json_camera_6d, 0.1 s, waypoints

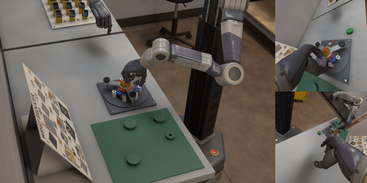R -166 -313 1963, -4 78 63, 65 50 -58, 40, tips 15 9 124, 15 84 125, 6 43 74, -10 40 66, -21 39 60. L -11 -41 1678, -3 78 62, 87 33 -36, 40, tips 15 -19 124, 24 -74 125, 6 -74 125, -10 -40 66, -22 -39 59. Base. Camera 1125, 4 -78 -63
{"right": {"position": [-0.166, -0.313, 1.963], "rotation": [0.762, -0.387, 0.520, 0.647, 0.499, -0.577], "gripper": 0.040, "thumb": [0.015, 0.009, 0.124], "index": [0.015, 0.084, 0.125], "middle": [0.006, 0.043, 0.074], "ring": [-0.010, 0.040, 0.066], "little": [-0.021, 0.039, 0.060]}, "left": {"position": [-0.011, -0.041, 1.678], "rotation": [0.485, -0.532, 0.694, 0.874, 0.327, -0.361], "gripper": 0.040, "thumb": [0.015, -0.019, 0.124], "index": [0.024, -0.074, 0.125], "middle": [0.006, -0.074, 0.125], "ring": [-0.010, -0.040, 0.066], "little": [-0.022, -0.039, 0.059]}, "base": [0.000, 0.000, 0.000]}

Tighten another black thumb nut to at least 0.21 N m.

{"right": {"position": [-0.167, -0.314, 1.963], "rotation": [0.760, -0.382, 0.526, 0.649, 0.497, -0.576], "gripper": 0.040, "thumb": [0.015, 0.009, 0.124], "index": [0.015, 0.085, 0.125], "middle": [0.007, 0.043, 0.073], "ring": [-0.010, 0.040, 0.066], "little": [-0.021, 0.039, 0.059]}, "left": {"position": [-0.002, -0.079, 1.720], "rotation": [0.407, -0.559, 0.722, 0.913, 0.278, -0.299], "gripper": 0.040, "thumb": [0.015, -0.019, 0.124], "index": [0.024, -0.075, 0.125], "middle": [0.007, -0.075, 0.126], "ring": [-0.010, -0.041, 0.065], "little": [-0.021, -0.039, 0.059]}, "base": [0.000, 0.000, 0.001]}
